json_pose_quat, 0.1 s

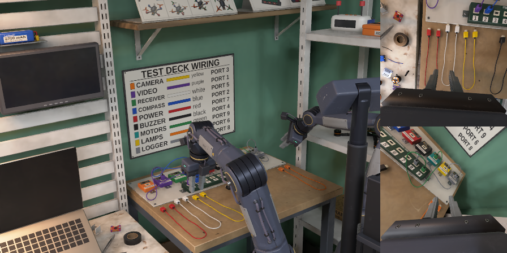R 544 -273 139, 72 1 -69, 52 -67 53, 26. L 427 245 130, 21 0 -98, 0 -100 0, 27. Base. Camera -767 988 821, 81 -49 -32, -53 -84 -5
{"right": {"position": [0.544, -0.273, 0.139], "rotation": [0.156, 0.839, 0.376, 0.362], "gripper": 0.026}, "left": {"position": [0.427, 0.245, 0.130], "rotation": [0.000, -0.994, 0.000, -0.105], "gripper": 0.027}, "base": [0.000, 0.000, 0.000]}

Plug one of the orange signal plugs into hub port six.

{"right": {"position": [0.533, -0.281, 0.096], "rotation": [0.068, 0.900, 0.181, 0.390]}, "left": {"position": [0.428, 0.246, 0.130]}}
